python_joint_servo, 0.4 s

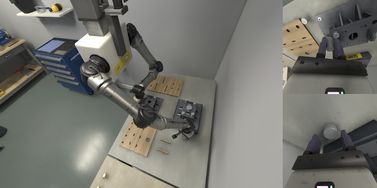R joints 62 15 -106 46 85 -54 -24, 593 -172 44, 0 0 -100, -87 50 0, 60. L joints 30 10 -91 114 31 -101 68, 199 -56 131, -1 0 -100, 50 86 -1, 21. Torso joints 594. Base. Camera 556 -600 1022, -34 55 -76, 91 38 -13
right.servo_j([1.079, 0.262, -1.857, 0.796, 1.482, -0.948, -0.417])
right.gripper.move(0.060)
left.servo_j([0.532, 0.174, -1.593, 1.982, 0.546, -1.759, 1.185])
left.gripper.move(0.021)
torso.move(0.594)
base.move(0.000, 0.000, 0.000)

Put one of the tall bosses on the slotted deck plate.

right.servo_j([1.078, 0.263, -1.858, 0.797, 1.482, -0.947, -0.417])
left.servo_j([0.621, 0.229, -1.488, 1.948, 0.655, -1.734, 1.070])
left.gripper.move(0.000)
